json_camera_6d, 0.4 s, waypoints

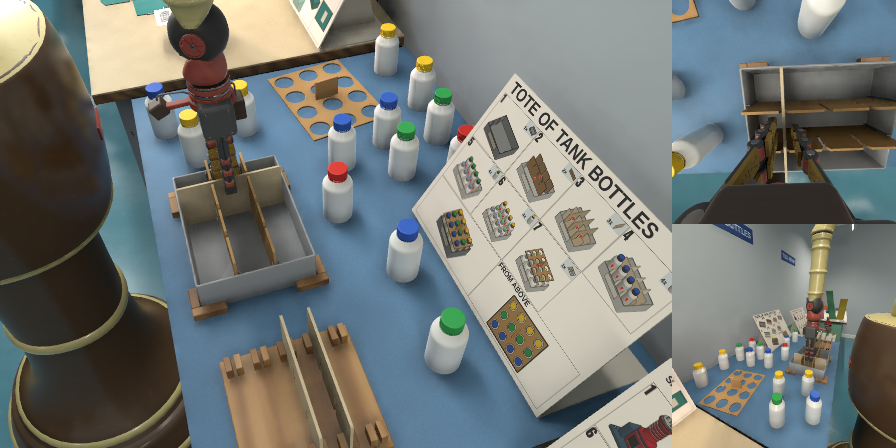R -187 -80 985, 0 66 75, 33 71 -63, 22. Base. Camera 777, 0 -66 -75
{"arm": {"position": [-0.187, -0.080, 0.985], "rotation": [0.945, -0.245, 0.215, 0.326, 0.707, -0.628], "gripper": 0.022}, "base": [0.000, 0.000, 0.000]}

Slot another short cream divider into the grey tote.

{"arm": {"position": [-0.184, -0.101, 0.951], "rotation": [0.969, -0.187, 0.159, 0.245, 0.723, -0.645], "gripper": 0.022}, "base": [0.000, 0.000, 0.000]}
